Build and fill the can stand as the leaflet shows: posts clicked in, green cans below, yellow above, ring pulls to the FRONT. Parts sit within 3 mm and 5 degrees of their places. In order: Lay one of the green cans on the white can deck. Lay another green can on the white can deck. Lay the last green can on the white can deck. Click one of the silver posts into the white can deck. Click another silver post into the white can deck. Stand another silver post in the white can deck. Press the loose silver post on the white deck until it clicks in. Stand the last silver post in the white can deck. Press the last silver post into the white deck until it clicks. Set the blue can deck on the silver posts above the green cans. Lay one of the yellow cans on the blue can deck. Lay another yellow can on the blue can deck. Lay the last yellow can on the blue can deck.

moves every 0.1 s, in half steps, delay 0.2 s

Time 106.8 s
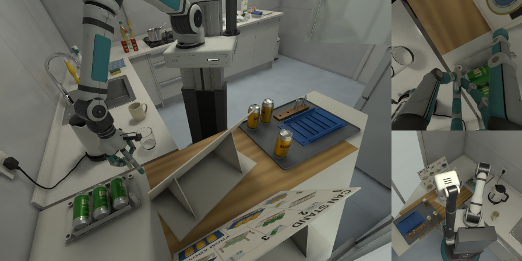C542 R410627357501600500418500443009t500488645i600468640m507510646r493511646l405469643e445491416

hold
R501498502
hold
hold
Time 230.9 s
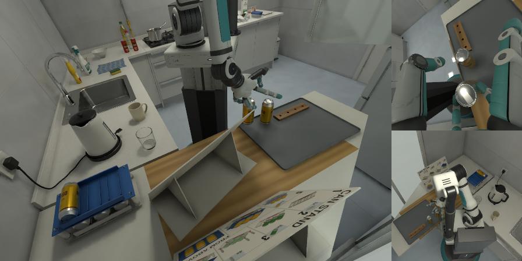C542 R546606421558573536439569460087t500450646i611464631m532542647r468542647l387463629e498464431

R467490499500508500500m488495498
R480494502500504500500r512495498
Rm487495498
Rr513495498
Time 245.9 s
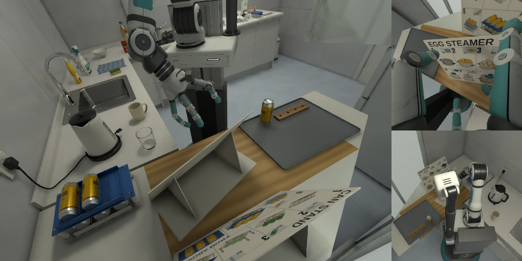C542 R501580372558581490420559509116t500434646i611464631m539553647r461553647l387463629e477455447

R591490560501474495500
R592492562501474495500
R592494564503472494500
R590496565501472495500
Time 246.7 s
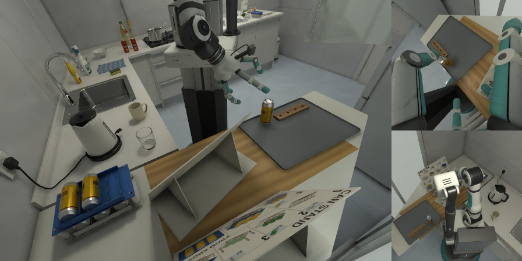C542 R541578400561577517425563480116t500434646i611464631m539553647r461553647l387463629e490452453

R584514571503472494500
R583520569503474494500
R580528569501474495500
R576536566501474495500
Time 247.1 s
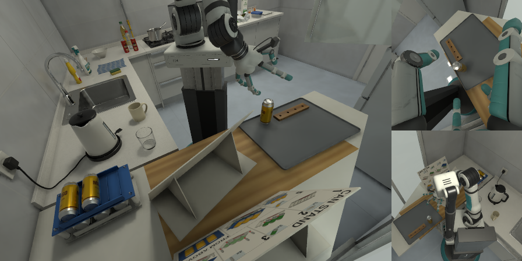C542 R557581413559575529432566468116t500434646i611464631m539553647r461553647l387463629e497453452

R566550561501478495500
R555560549502484496500
R534560531501490497500
R516550516
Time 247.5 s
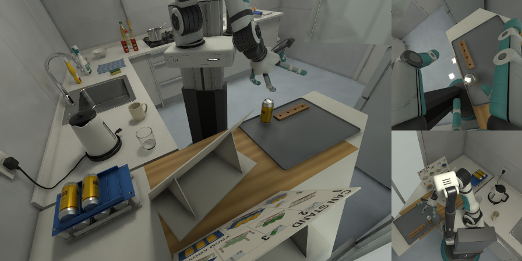C542 R574592428555573541441568457116t500434646i611464631m539553647r461553647l387463629e509459446

R504534507
R500518504
hold
hold
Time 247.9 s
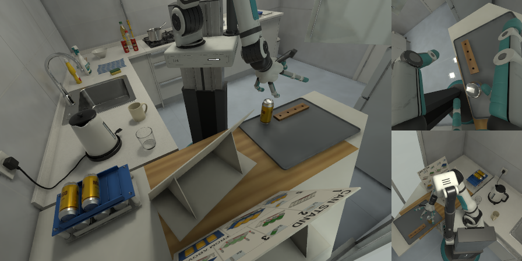C542 R576600430554573542442569456116t500434646i611464631m539553647r461553647l387463629e514463441

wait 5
R497500502
hold
hold
hold
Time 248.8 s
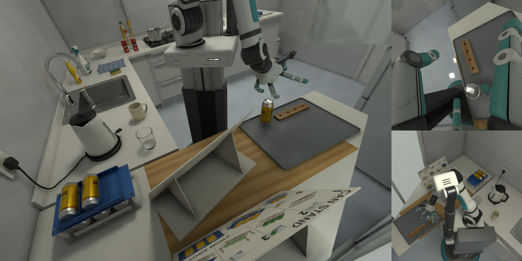C542 R576600430555573541442569456116t500434646i611464631m539553647r461553647l387463629e514463441

R497522502500502500500
R497544502501502502500
R498556501
R499554503t500502500m499499500r501499500
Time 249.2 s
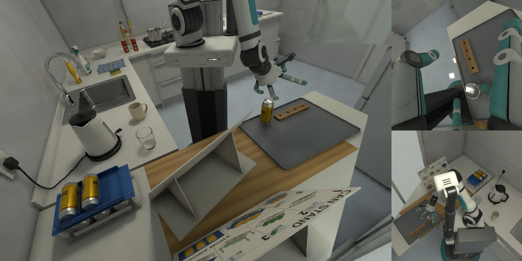C542 R576605430555573541442568456116t500434646i611464631m539553647r461553647l387463629e517466438

R498548504t500501500m500499500r500499500
R497540502t500505500i501500499m498497500r502497500l501500501
R497528502t500501500i502500498m500499500r500499500l501500500
R498516501t500499500
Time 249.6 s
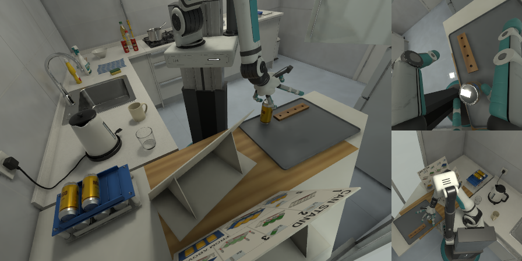C542 R576616430554573542442568456113t500436646i611464631m538552647r462553647l387463629e522473431

R499506503t500502500i501499499m498497500r502497500
Rt500499500i502499498m499499500r501499500l497499497
Rt500501500l496499496
R498498501t500504500i501500499m497497500r503497500l497499497
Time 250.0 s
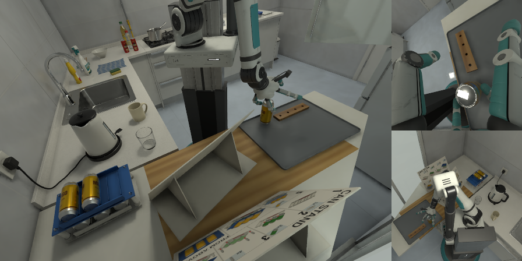C542 R576618430554573541441568456109t500437646i611464631m537550647r463550647l391465633e523475429

Rt500502500i502499498m498498500r502498500l496499497
hold
Rt500505500i500500499m497495500r503495500l498499498
Rt500501500i501500499m499499500r501499500l498499498
Rt500501500m499499500r501499500
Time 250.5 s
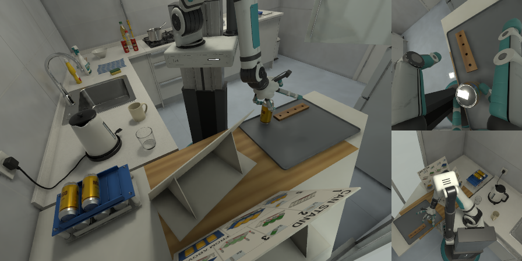C542 R576618430554573541441568456104t500439646i612463630m535548647r465549647l388464630e523475429

Rt500504500i501500499m497497500r502497500l502501501
Rt500508499i498501502m495494499r504494499l505502504
Rt500509499i495502504m495493499r505493499l506502505
Rt500509499i494502505m494492499r506492499l506502505
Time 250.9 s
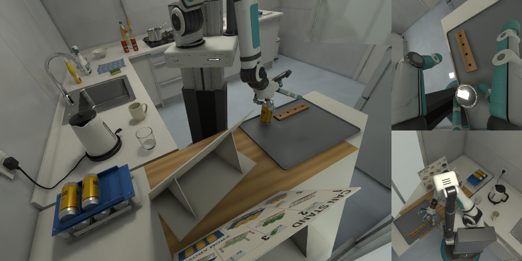C542 R576618430554573541441568456095t500445646i609465633m533545647r467545647l390464631e523475429

Rt500499501i505498495m499500500r501500500l496499496
Rt500497501m498500500r502500500l494498495
Rt500500501
Rt500506500i504499497m496497500r505497500l499500500
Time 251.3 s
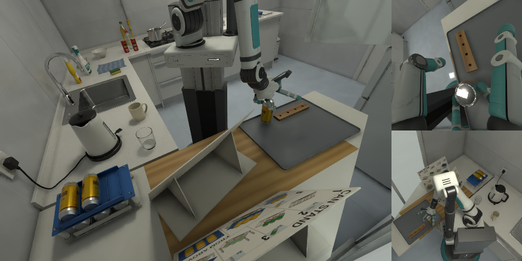C542 R576618430555573541442568457090t500449646i608465634m533543647r467543646l390464631e523475429

Rt500510498i500501500m494494499r506494499l506502505
Rt500509498i496501503m493493499r507493499l506502505
Rt500496500i503499497m496498500r503498500l498499498
Rm496499500r504500500
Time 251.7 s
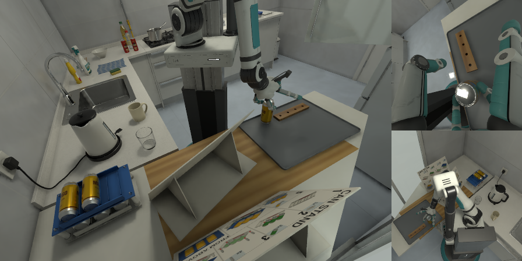C542 R576618430554573541441568457082t500457645i608465633m533541647r468541647l392465633e523475429

Rm495500500
Rr505499500
Rm494498500r506499500
Rm494498499
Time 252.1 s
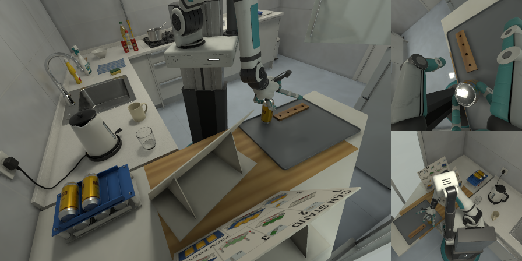C542 R576618430555573541442568457087t500450646i613464629m532542647r467541647l387463629e523475429

Rm493498499r507498499
R498494501r508498499
R498482501m492498499
R497464502m492497499r509498499
R494448501m491497499r509497498
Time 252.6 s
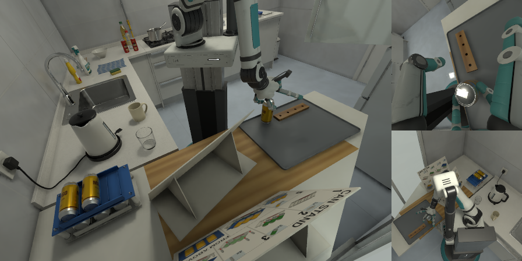C542 R576616430554573541442568457087t500450646i613464629m532542647r468542647l387463629e522474430

R493442500
R492446498m490496499r510497498
R491456496r510497498
R491472496m489495498r511496498
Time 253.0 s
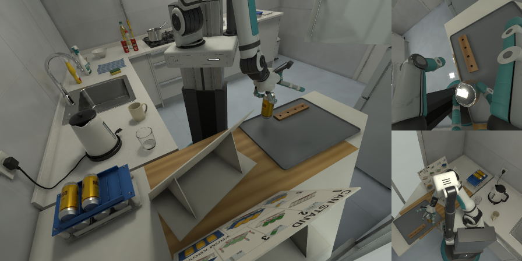C542 R575606429555573541441568456087t500450646i613464629m532542647r468542647l387463629e517467436

R493484500
R496492500m488495498
R498494501r512496498
Rm487495498
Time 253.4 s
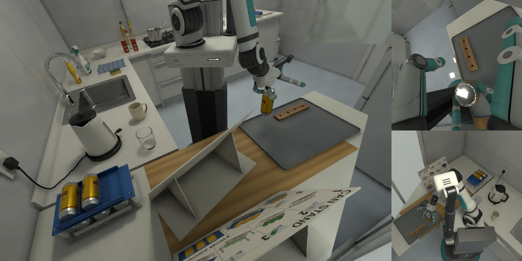C542 R574602429555573541441568457086t500450646i613464629m532541647r468541646l387463629e514464439

hold
Rm486495497r513495498
R496494500
R485476495498504501500r514495498
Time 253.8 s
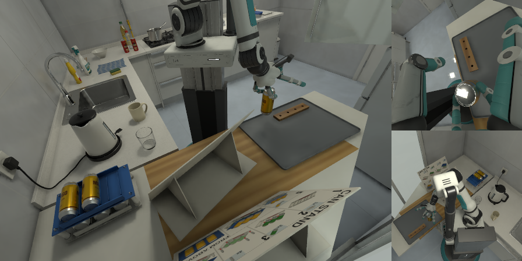C542 R574602429555573541442568457086t500450646i613464629m532541647r468541646l387463629e514464439

R473456486498508501500m485495498
R454438476499514498500r515495498
R437430468499520498500t500497500m486497498r514497498
R424432459499524498500
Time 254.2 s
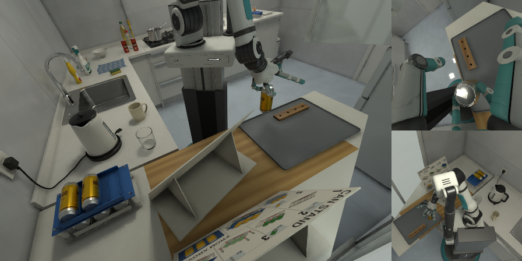C542 R569594425557573538439568460086t500450646i613464629m531541647r468541647l387463629e507459444

R420440455500526500500m486498498r514498498
R416450452500526500500
R414456449500526500500m486498498
R411462448499526498500r515498498
